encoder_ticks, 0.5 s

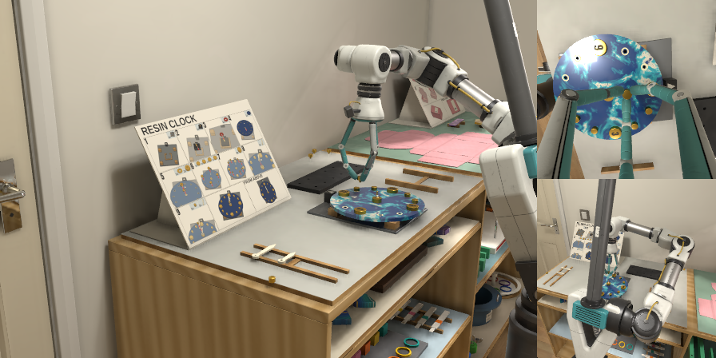R joints 137 13 -87 95 -63 90 -62, 459 125 942, 0 10 -100, 83 -55 -5, 11, tips 0 -11 199, 11 6 198, -10 6 199. Torso joints 122. Base. Camera -316 1467 1418, 60 -74 -30, -78 -63 0
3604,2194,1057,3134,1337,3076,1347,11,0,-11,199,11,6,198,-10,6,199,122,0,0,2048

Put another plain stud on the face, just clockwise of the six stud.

3649,2125,1083,3273,1378,3004,1543,0,0,-1,195,-2,-1,193,3,-1,194,122,0,0,2048
